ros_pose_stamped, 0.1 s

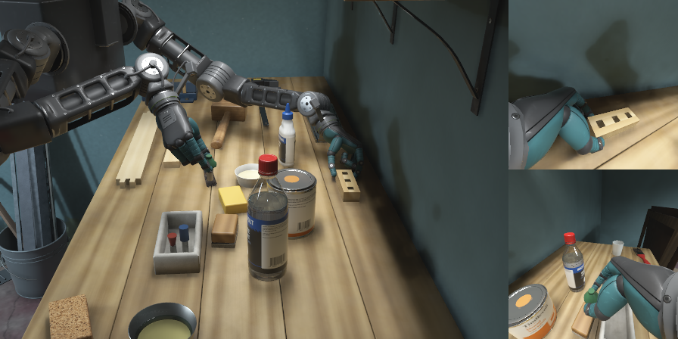R 525 -325 174, 52 18 -84, 34 -94 1, 14, tips 15 28 124, 15 67 125, 7 45 63, -10 43 56. L 761 10 21, 5 -72 -69, -98 -15 9, 22, tips 16 -21 124, 16 -72 125, 6 -45 63, -10 -43 56. Camera 913 -1207 633, -28 85 -44, 95 31 -1
right_pose: {position: {x: 0.5247, y: -0.3254, z: 0.1741}, orientation: {x: -0.944, y: -0.164, z: -0.282, w: 0.045}}
right_gripper: {position: 0.0137}
right_thumb: {thumb_x: 0.0149, thumb_y: 0.0276, thumb_z: 0.1242}
right_index: {index_x: 0.0149, index_y: 0.0673, index_z: 0.1252}
right_middle: {middle_x: 0.0068, middle_y: 0.0452, middle_z: 0.0632}
right_ring: {ring_x: -0.0099, ring_y: 0.0430, ring_z: 0.0561}
left_pose: {position: {x: 0.7614, y: 0.0099, z: 0.0205}, orientation: {x: 0.709, y: -0.585, z: 0.272, w: 0.286}}
left_gripper: {position: 0.0220}
left_thumb: {thumb_x: 0.0158, thumb_y: -0.0212, thumb_z: 0.1239}
left_index: {index_x: 0.0155, index_y: -0.0718, index_z: 0.1250}
left_middle: {middle_x: 0.0062, middle_y: -0.0446, middle_z: 0.0627}
left_ring: {ring_x: -0.0100, ring_y: -0.0427, ring_z: 0.0562}

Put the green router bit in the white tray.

right_pose: {position: {x: 0.4918, y: -0.3568, z: 0.1521}, orientation: {x: -0.951, y: -0.122, z: -0.282, w: 0.037}}
right_gripper: {position: 0.0000}
right_thumb: {thumb_x: 0.0158, thumb_y: 0.0396, thumb_z: 0.1213}
right_index: {index_x: 0.0164, index_y: 0.0560, index_z: 0.1223}
right_middle: {middle_x: 0.0068, middle_y: 0.0445, middle_z: 0.0637}
right_ring: {ring_x: -0.0099, ring_y: 0.0422, ring_z: 0.0557}
left_pose: {position: {x: 0.7617, y: 0.0099, z: 0.0207}, orientation: {x: 0.709, y: -0.585, z: 0.272, w: 0.286}}
left_gripper: {position: 0.0070}
left_thumb: {thumb_x: 0.0166, thumb_y: -0.0372, thumb_z: 0.1204}
left_index: {index_x: 0.0174, index_y: -0.0550, index_z: 0.1210}
left_ring: {ring_x: -0.0099, ring_y: -0.0427, ring_z: 0.0561}
